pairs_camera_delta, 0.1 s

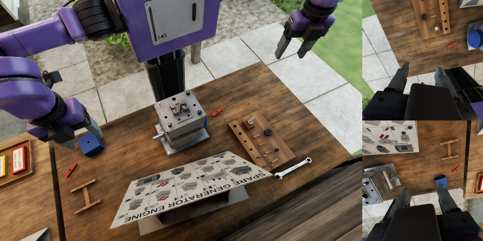R -247 43 451, 4 47 88, -91 38 -16, 60. L 343 -213 555, 5 47 88, -100 2 4, 60. Base. Camera 1539, -4 -46 -89

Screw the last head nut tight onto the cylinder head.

R: position x=+4 y=+8 z=-1 rotation rx=+0.5 ry=-0.2 rz=+0.1 | L: position x=+4 y=+8 z=+0 rotation rx=+0.5 ry=-0.3 rz=+0.1 | base forward=+2 left=+0 turn_left=+0.0
